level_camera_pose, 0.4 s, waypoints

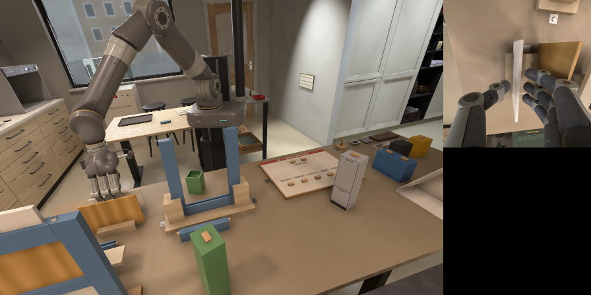R -428 457 554, 4 99 -14, 24 -14 -96, 26, tips 0 -26 176, 30 24 178, 0 23 178, -30 23 178. Base. Camera 554, -4 47 88, 100 9 0
R393614389504599486524486404026t500500500i500500500m500500500r500500500 B500500500

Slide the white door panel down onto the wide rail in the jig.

R393614389504599486525486404015t500506500i500496500m500496500r500495500
